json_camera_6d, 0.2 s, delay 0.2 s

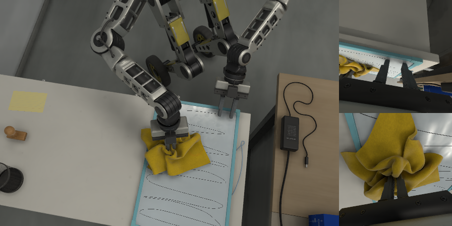R 4 107 1009, 4 61 79, 99 -12 4, 8. L 196 2 1063, -13 90 42, 98 18 -7, 30. Camera 1017, -1 -35 -94
{"right": {"position": [0.004, 0.107, 1.009], "rotation": [-0.114, -0.780, 0.615, 0.992, -0.117, 0.036], "gripper": 0.008}, "left": {"position": [0.196, 0.002, 1.063], "rotation": [0.142, -0.406, 0.903, 0.981, 0.177, -0.075], "gripper": 0.030}}

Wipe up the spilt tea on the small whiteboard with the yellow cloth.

{"right": {"position": [0.036, 0.105, 1.016], "rotation": [-0.118, -0.784, 0.610, 0.992, -0.118, 0.040], "gripper": 0.007}, "left": {"position": [0.196, 0.004, 1.069], "rotation": [0.142, -0.420, 0.896, 0.982, 0.177, -0.073], "gripper": 0.030}}
